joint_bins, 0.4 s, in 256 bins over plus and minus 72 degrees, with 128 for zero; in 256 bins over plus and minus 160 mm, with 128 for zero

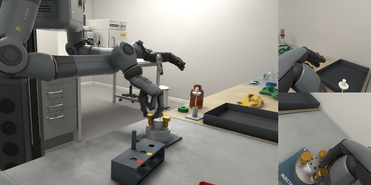R joints -13 32 -39 121 -20 -79 75, 414 -203 97, 0 1 -100, 88 -48 0, 17, tips 17 30 123, 25 63 124, 6 63 124, -14 43 57. L joints -11 34 -24 117 -1 -21 75, 541 152 216, 43 -64 -64, -90 -29 -33, 96, tips 17 13 122, 29 -106 123, 6 -107 125, -18 -107 121. Torso joints 772. Base. Camera 342 -972 337, 4 98 -21, 100 -3 4

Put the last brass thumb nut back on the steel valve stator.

140 94 135 104 112 82 175 3 128 129 128 129 129 129 128 128 128 128 128 128 128 128 128 128 128 128 128 255 128 128 128 128 128 128 128 128 128 128 128 128 128 128 128 128
